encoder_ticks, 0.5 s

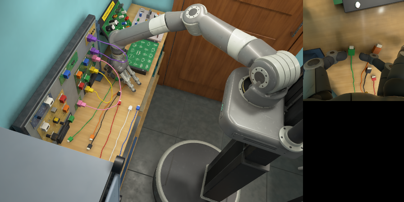R joints 45 98 56 59 126 -68 39, 681 -184 814, -3 8 -100, -98 17 4, 30, tips 0 -29 161, 30 125 157, 0 25 160, -30 125 157. Torso joints 984. Base. Camera 342 651 1946, 8 -56 -83, -95 -31 11
2556,3158,2685,2719,3485,1275,2489,30,0,-29,161,30,125,157,0,25,160,-30,125,157,984,0,0,2048

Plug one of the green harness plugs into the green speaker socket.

2576,3131,2684,2756,3494,1267,2500,28,0,-27,158,30,124,157,0,25,161,-30,125,157,984,0,0,2048
